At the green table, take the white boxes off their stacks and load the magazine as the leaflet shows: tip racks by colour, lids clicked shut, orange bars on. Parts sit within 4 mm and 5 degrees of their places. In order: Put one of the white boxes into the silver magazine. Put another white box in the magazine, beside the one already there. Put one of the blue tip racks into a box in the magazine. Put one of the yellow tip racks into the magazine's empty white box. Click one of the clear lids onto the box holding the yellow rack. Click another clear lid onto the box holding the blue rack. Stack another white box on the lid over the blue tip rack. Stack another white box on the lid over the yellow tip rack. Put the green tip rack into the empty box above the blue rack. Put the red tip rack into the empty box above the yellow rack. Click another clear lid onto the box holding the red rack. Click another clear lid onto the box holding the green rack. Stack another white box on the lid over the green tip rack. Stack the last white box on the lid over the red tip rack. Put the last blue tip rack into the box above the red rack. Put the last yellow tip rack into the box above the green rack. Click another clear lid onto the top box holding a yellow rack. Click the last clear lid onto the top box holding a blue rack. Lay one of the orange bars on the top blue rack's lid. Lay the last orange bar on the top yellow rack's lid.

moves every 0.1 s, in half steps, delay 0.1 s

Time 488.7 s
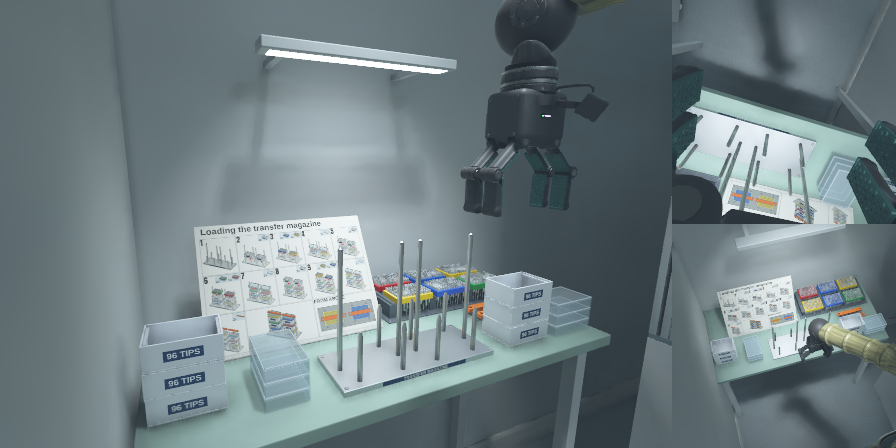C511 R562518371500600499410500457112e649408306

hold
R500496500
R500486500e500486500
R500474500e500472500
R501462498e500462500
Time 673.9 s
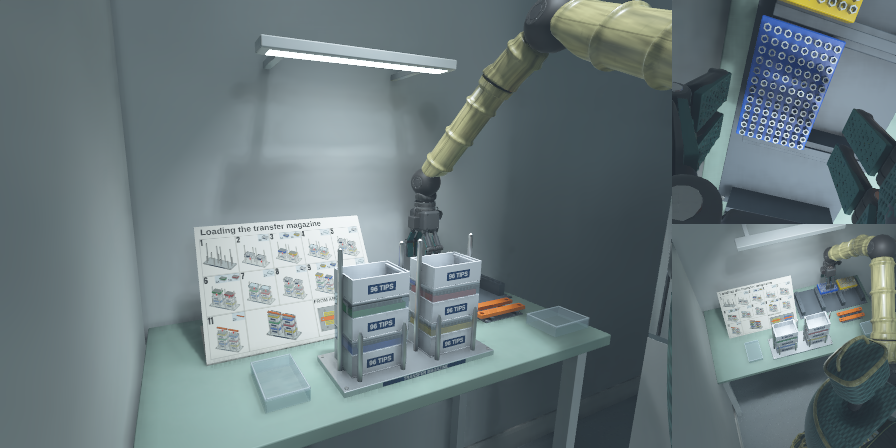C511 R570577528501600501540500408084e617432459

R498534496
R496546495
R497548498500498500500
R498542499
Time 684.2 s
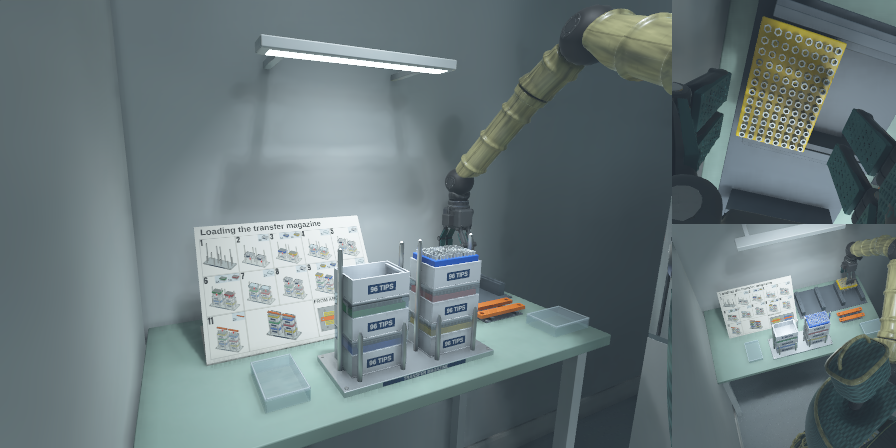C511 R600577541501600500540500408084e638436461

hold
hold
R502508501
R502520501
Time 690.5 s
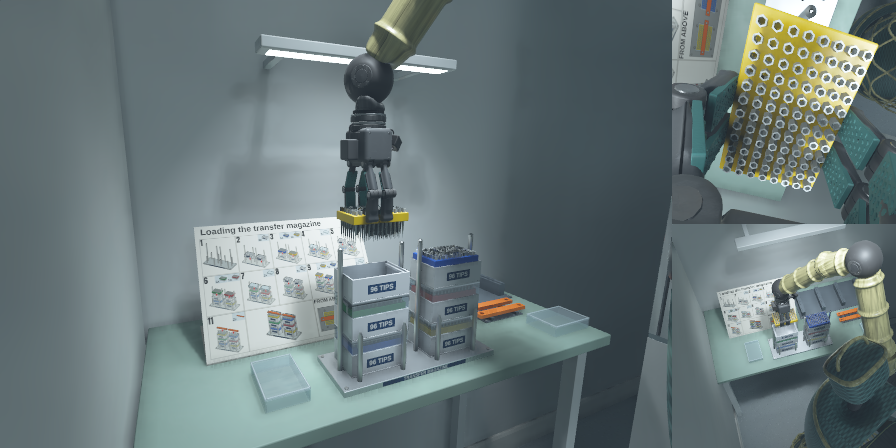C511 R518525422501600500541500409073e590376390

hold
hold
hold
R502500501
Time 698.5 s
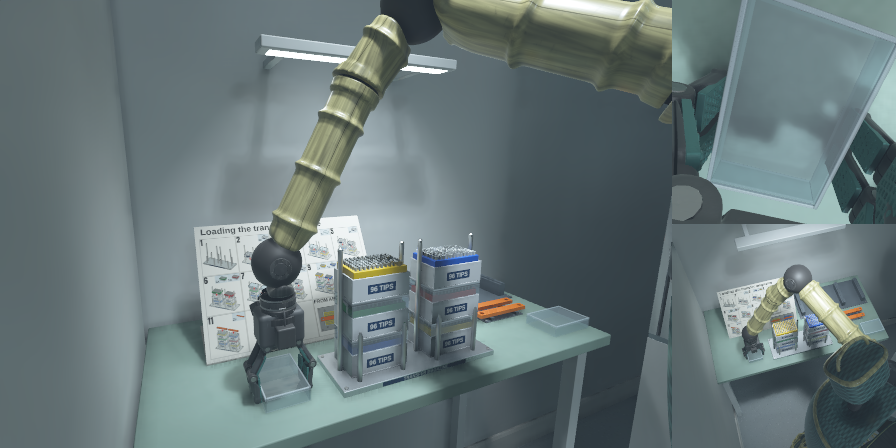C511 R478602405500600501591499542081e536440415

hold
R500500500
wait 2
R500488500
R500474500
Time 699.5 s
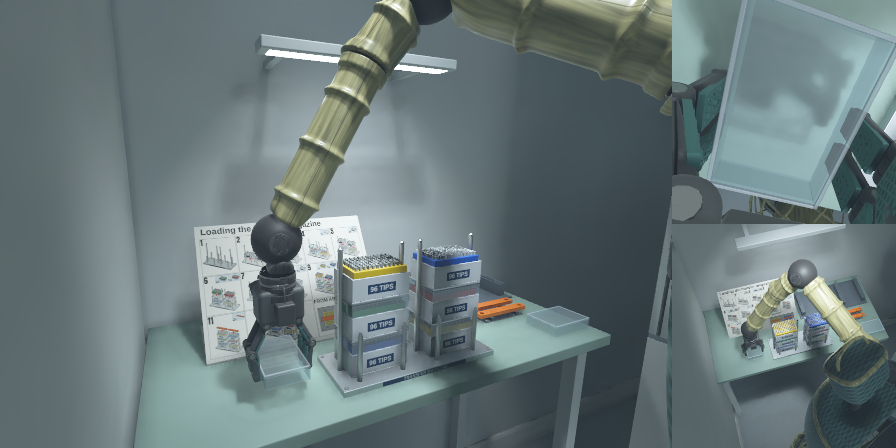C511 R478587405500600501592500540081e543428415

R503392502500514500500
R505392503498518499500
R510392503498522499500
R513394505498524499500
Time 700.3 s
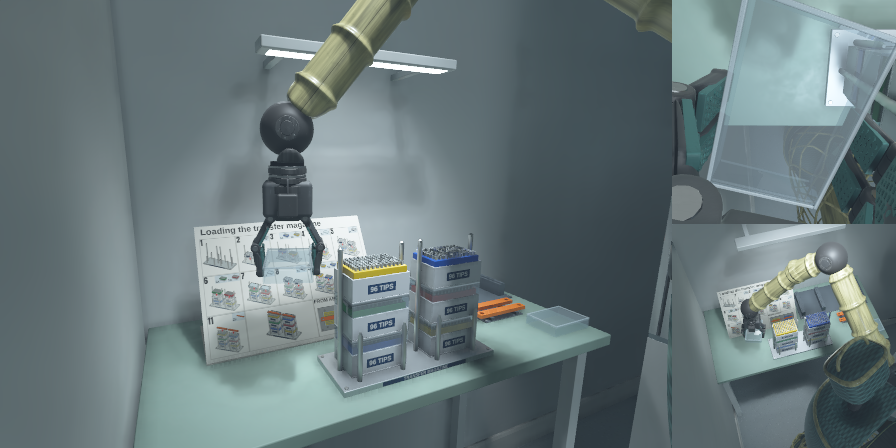C511 R484542407500600501600500506081e569398410

R538426518498536499500
R541438517500536500500
R543452518501536498500
R543462518501536498500
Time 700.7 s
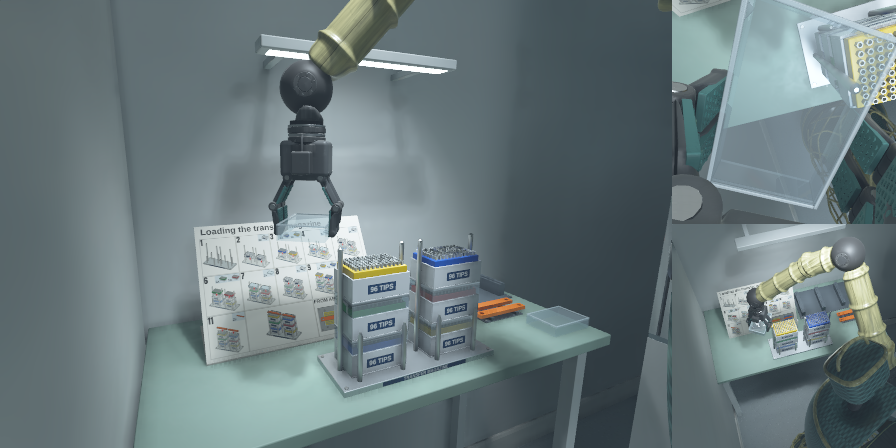C511 R493528412500600501598500479081e581388405

R541470517498536499500
R543478518500536500500
R544486519501536498500
R543494518501536498500
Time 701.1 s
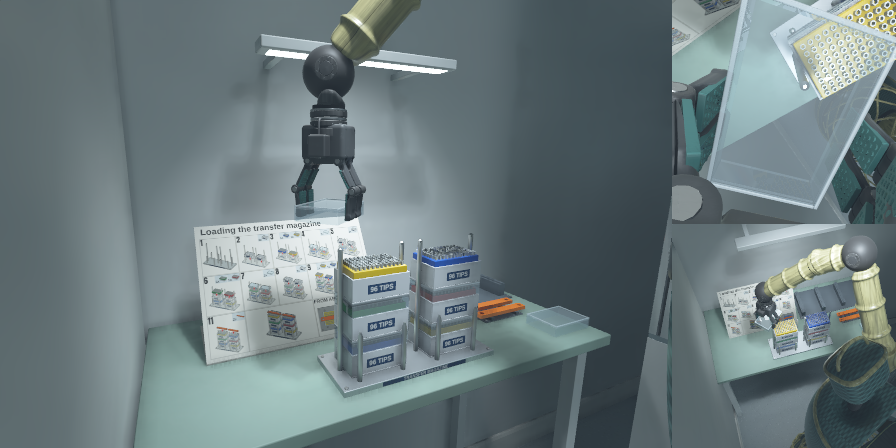C511 R503523416500600501588500453081e588382400

R541500517500536500500
R539506516500536500500
R539510516500536500500
R536514514501536498500
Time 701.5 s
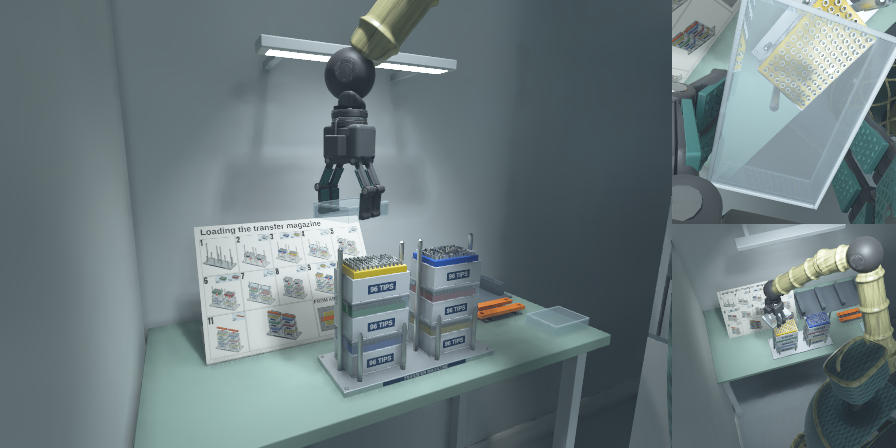C511 R511524420500600501572500431081e591379397

R531518514501536498500
R526522511500536500500
R521528508500536500500
R515528506500534500500
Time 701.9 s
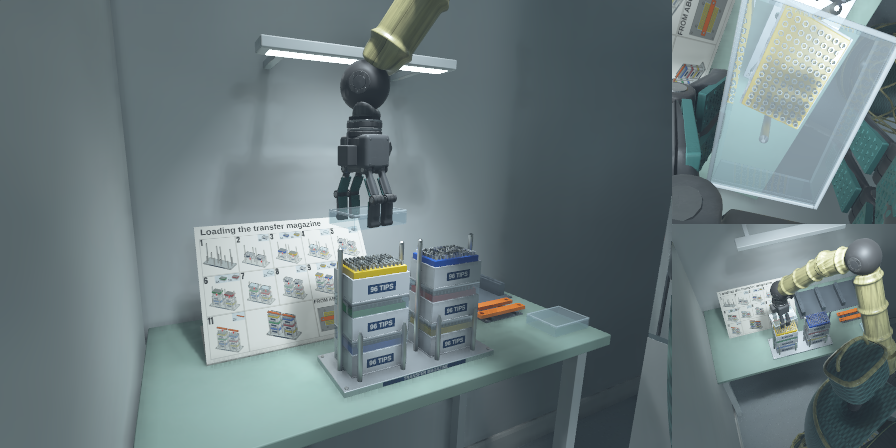C511 R517529422501600501551500414081e588378393

R508526502500522500500
R503522499500510500500
R502514501501504498500
hold
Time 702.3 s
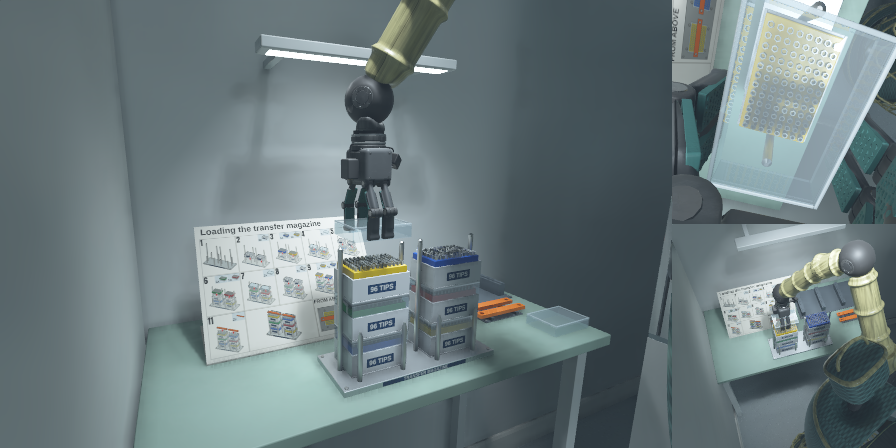C511 R518534423501600501541500409081e584380393

hold
R499498497
hold
hold
hold
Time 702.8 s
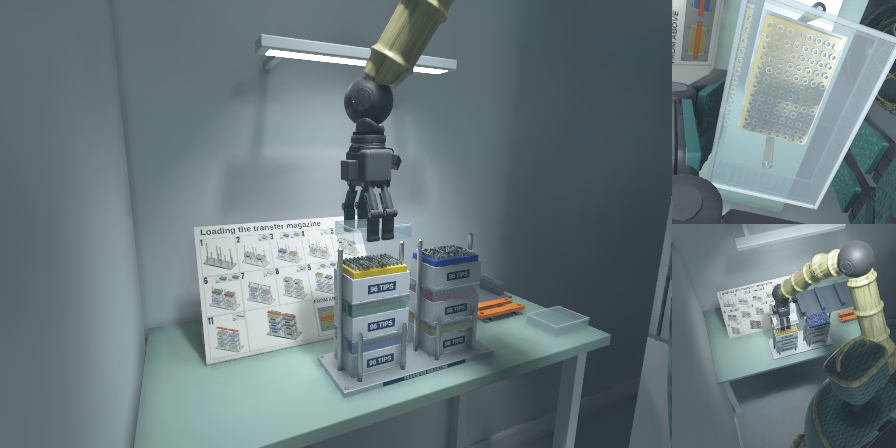C511 R518534423501600501541500409081e583380392

R499498497
hold
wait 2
R500510500
R500522500
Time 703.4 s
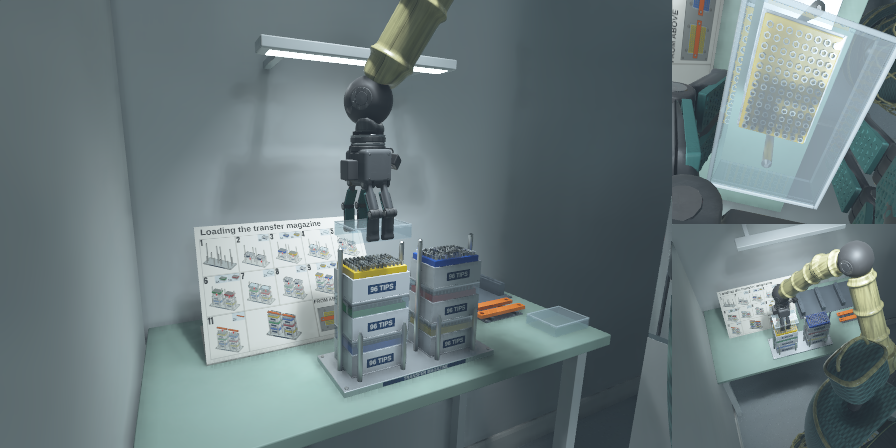C511 R518534422501600501541500409081e583380393

R500532500
R500538500
R501544498499500502500
R501546498
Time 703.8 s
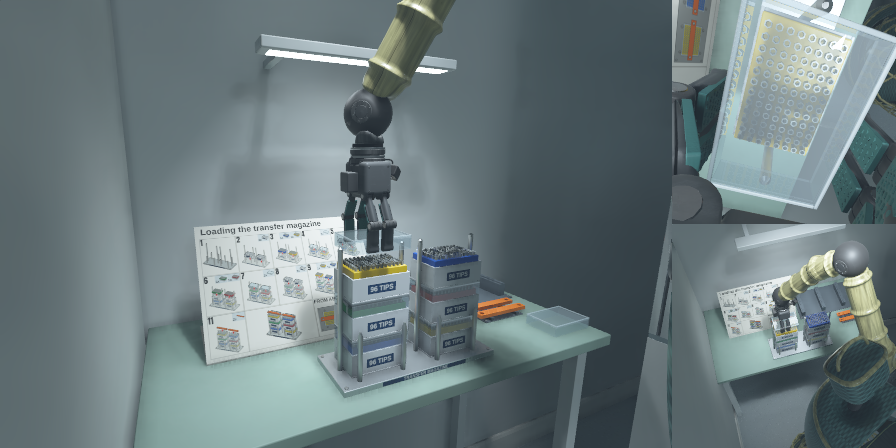C511 R518540422501600501541500409081e579383395

R500540500
R500530500
R498522499
R501518498
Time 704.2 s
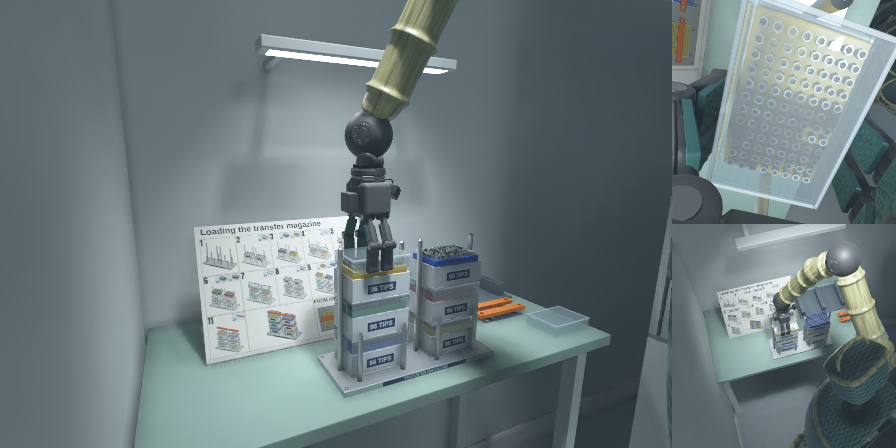C511 R518549422501600500541500409081e573388398

R501512498
hold
hold
R500504500
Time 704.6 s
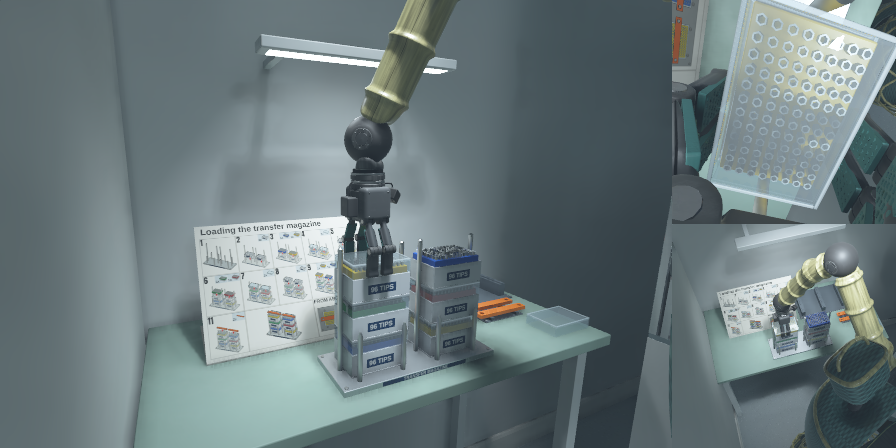C511 R518550422501600500541500409081e573388398

R500500500
R500494500
R500490500
hold
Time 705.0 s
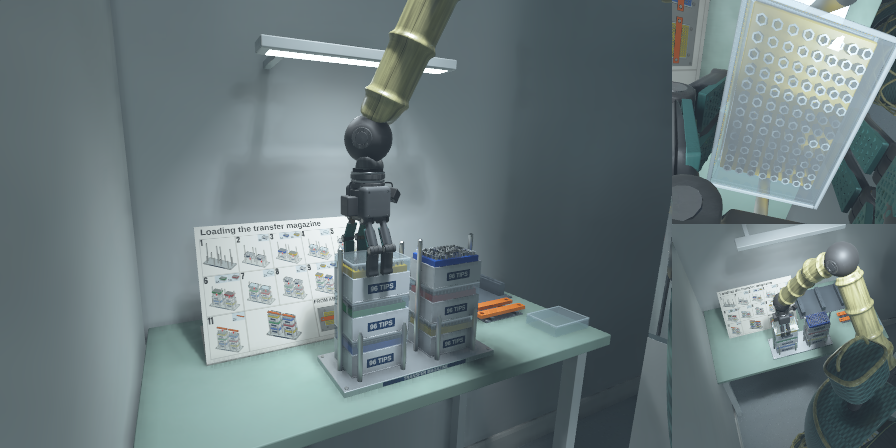C511 R518549422501600500541500409081e574388398

hold
hold
R500498500
hold
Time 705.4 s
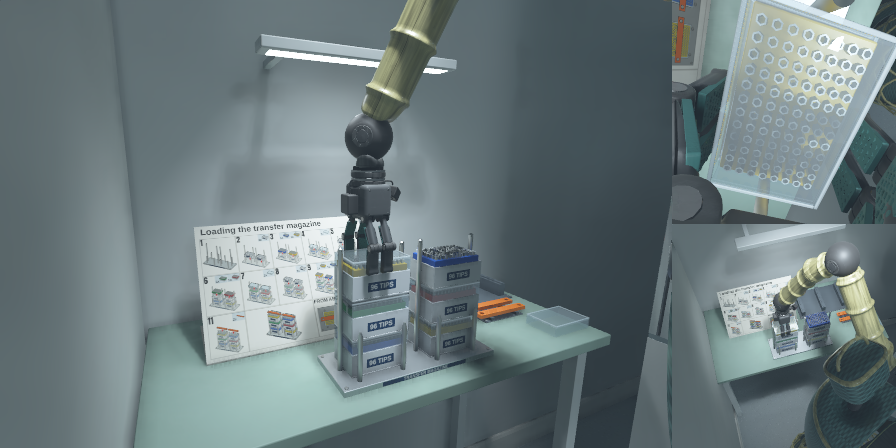C511 R518549422501600500541500409081e574387398

hold
R501498498
R501496498
hold
hold
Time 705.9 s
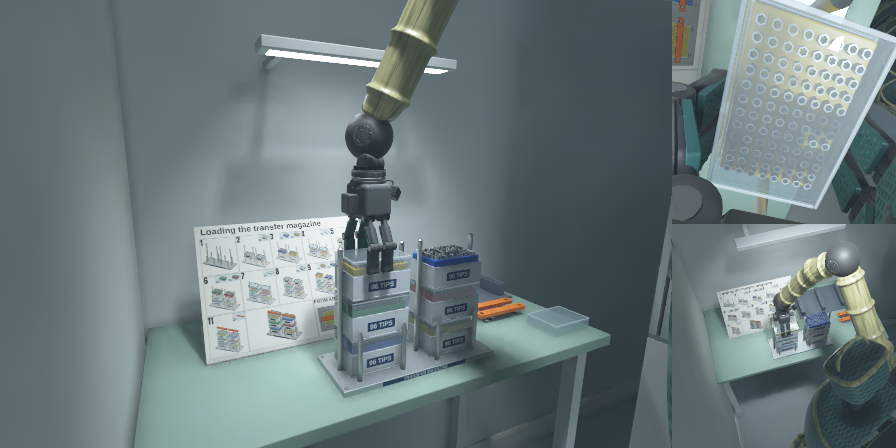C511 R518549422501600500541500409081e574387398

hold
R500504500
R500506500
R500506500
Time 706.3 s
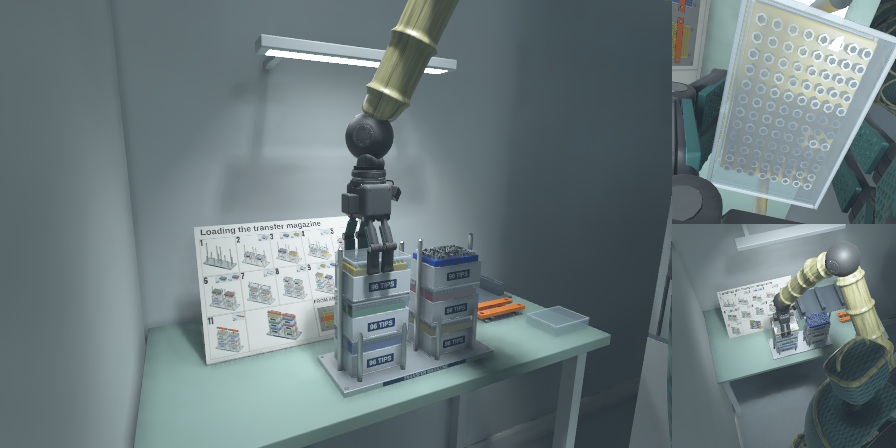C511 R518549422501600500541500409081e574388398

R500506500
hold
hold
hold
R501502498502500501514
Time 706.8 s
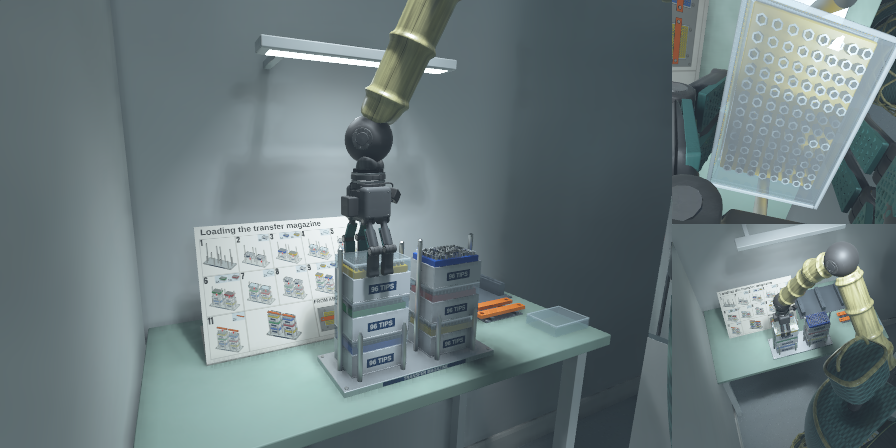C511 R518550422501600500541500409081e573388399

R499502497502500501513
hold
hold
R501492503
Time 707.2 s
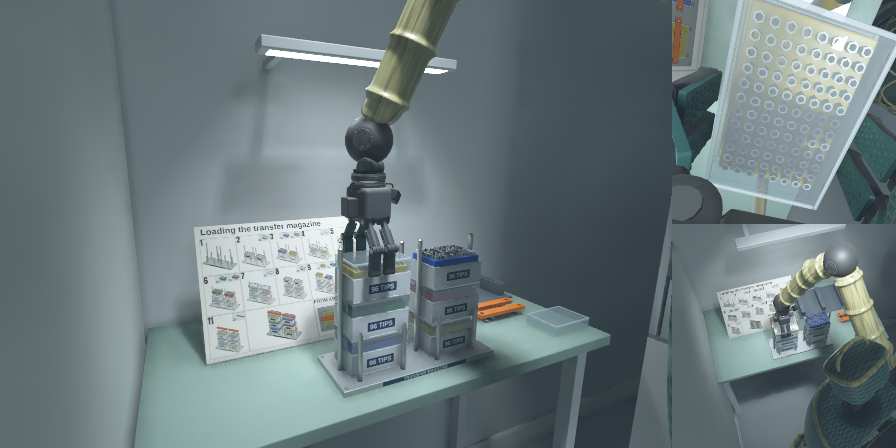C511 R518551422501600501541500409094e573388398

R500482500
R501462498500500500504
R504438500
R524428510
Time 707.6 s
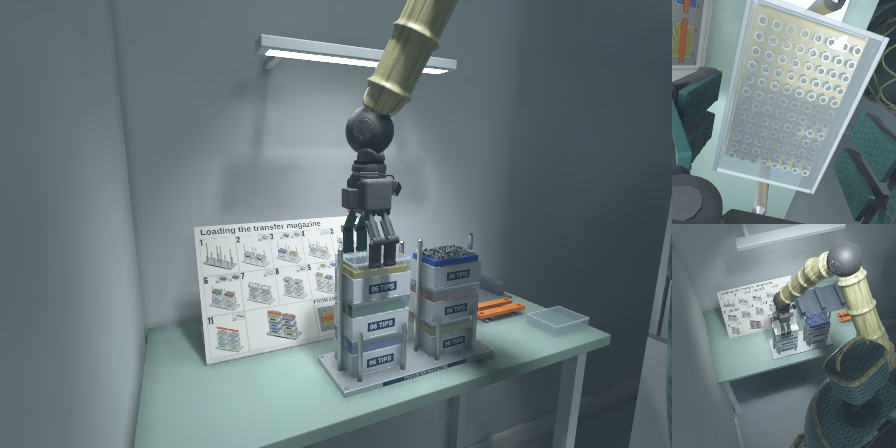C511 R519543422501600501541501409098e579384396

R559440521
R585462532
R599482538
R601496537e567484512
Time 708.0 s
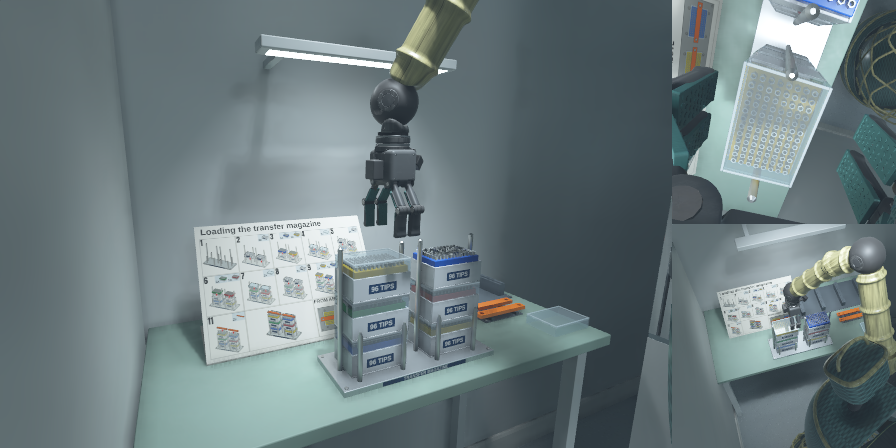C511 R535533429500600501541501409098e596377397

R601504537
R601510537
R601514537
R600518539
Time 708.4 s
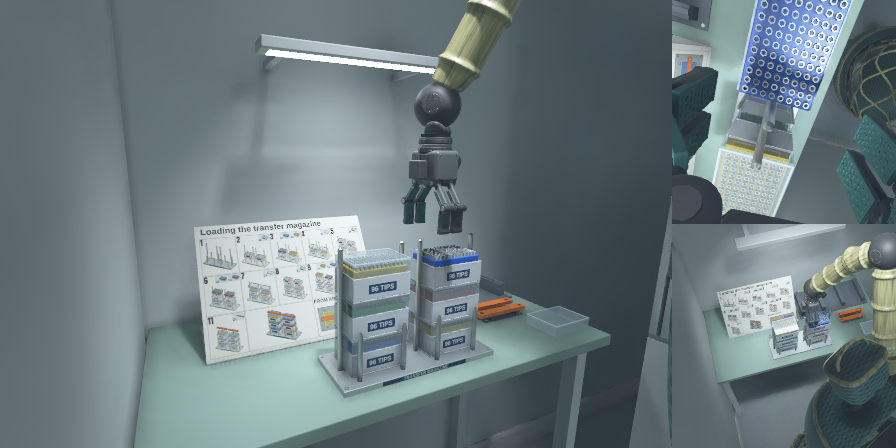C511 R557535437500600500541500409098e611375401

R600522539
R600524536
R600526536
R599530538
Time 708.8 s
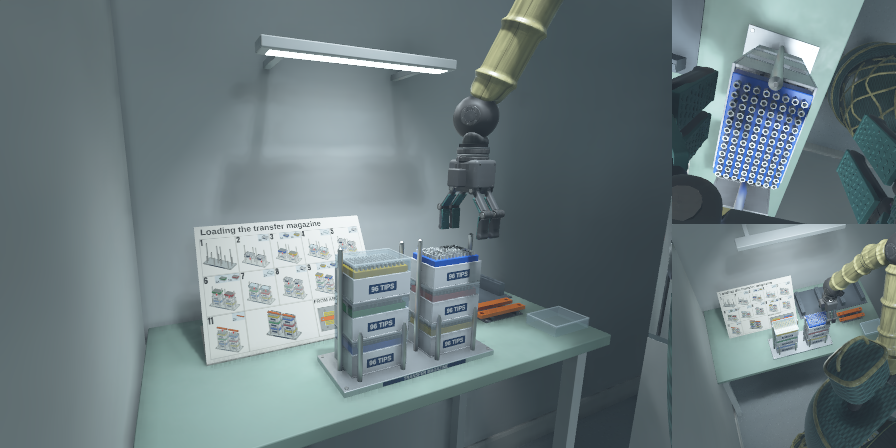C511 R578540445500600500541500409098e624377407

R599532538
R599534538
R597536537
R595538536
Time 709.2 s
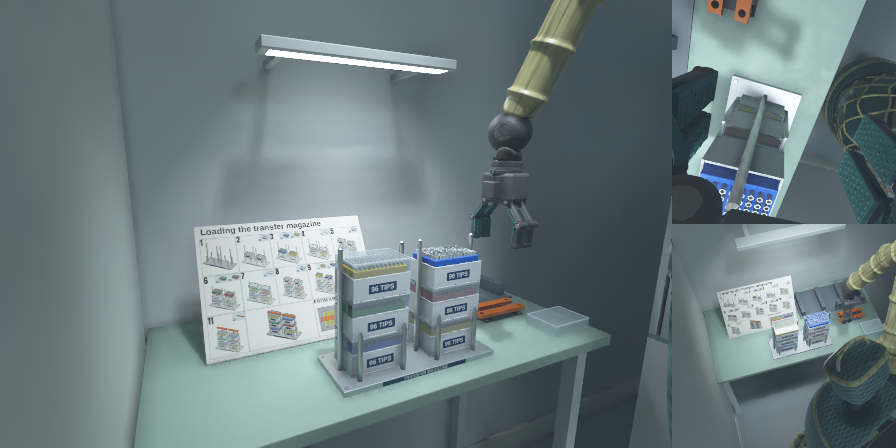C511 R599547453500600500541500409098e636381415

R592542536
R592548536
R591552535
R589554534
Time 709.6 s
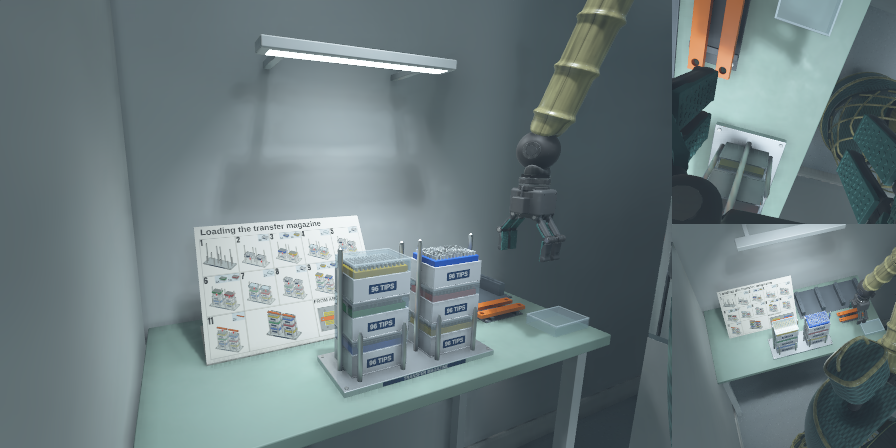C511 R619557461500600500541500409098e646388423

R585560532
R580568529
R572576527
R557580522
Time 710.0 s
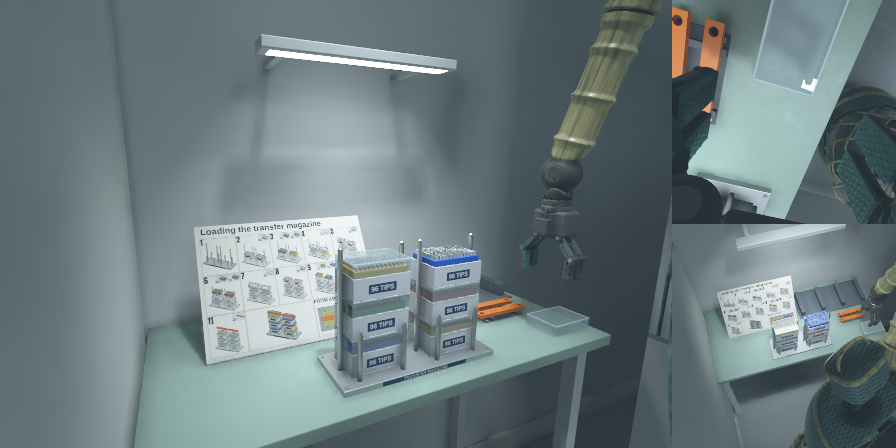C511 R636572467500600500541500409098e655400434

R537580515
R521568508
R509546501
R503524499
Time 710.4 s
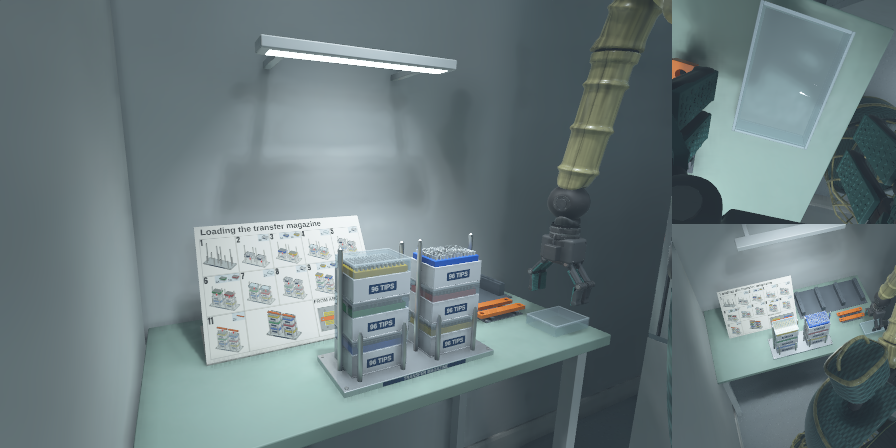C511 R642586470500600500541500409098e652411445

hold
hold
hold
hold
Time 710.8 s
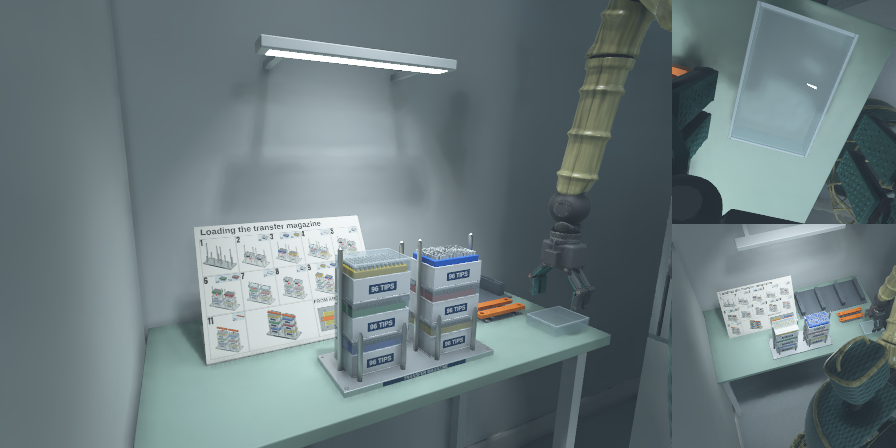C511 R642587469501600501541501409098e651412446

hold
R498500499
hold
R497500501
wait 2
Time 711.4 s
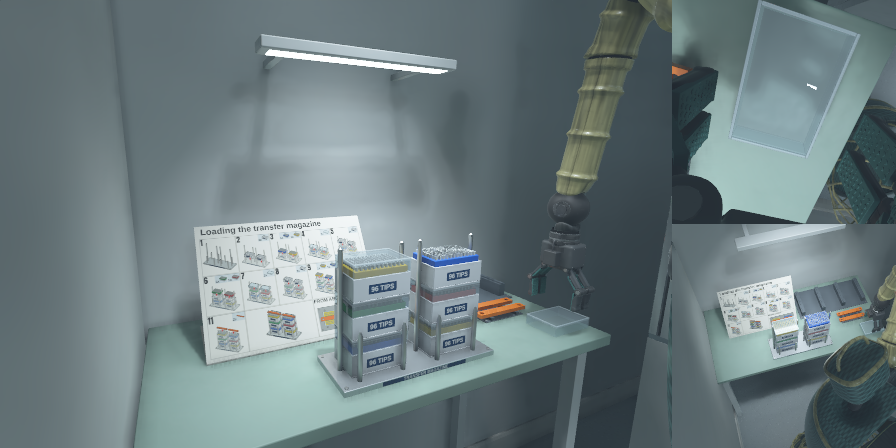C511 R641587470501600501541501409098e650412446

hold
R499506497
R501518498
R500534500
R502546501498500499500
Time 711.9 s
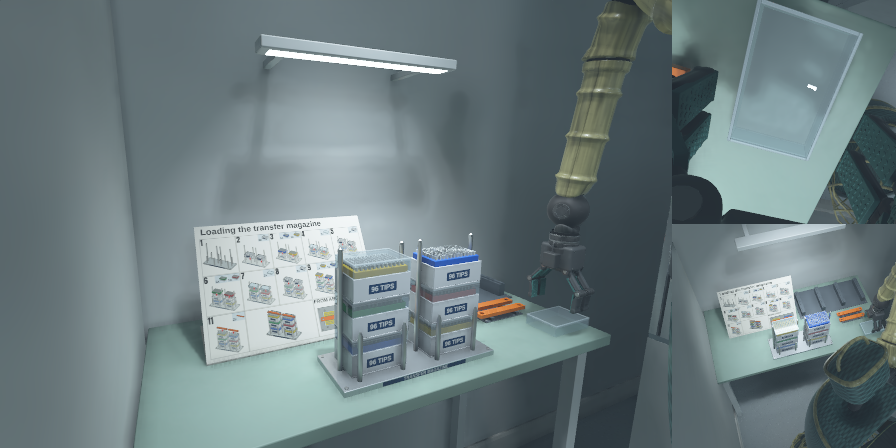C511 R642590470501600501541501409098e648416449

R500548500
R500542500
R501530498
R499518497
